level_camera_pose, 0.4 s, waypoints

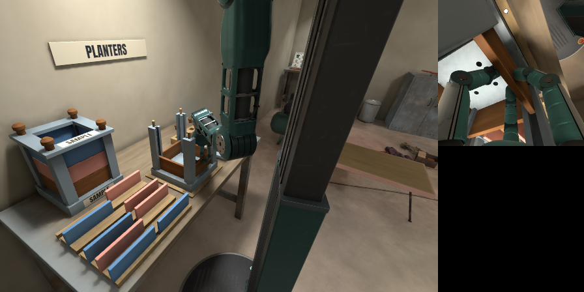R -50 532 789, 0 100 0, 2 0 -100, 23, tips 0 -23 153, 10 6 152, -21 12 153. Base. Camera 1398, 3 50 87, 100 -6 0
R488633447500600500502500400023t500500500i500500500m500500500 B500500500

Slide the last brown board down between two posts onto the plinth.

R487633448500600500502500400025t500498500i501501500m498501500
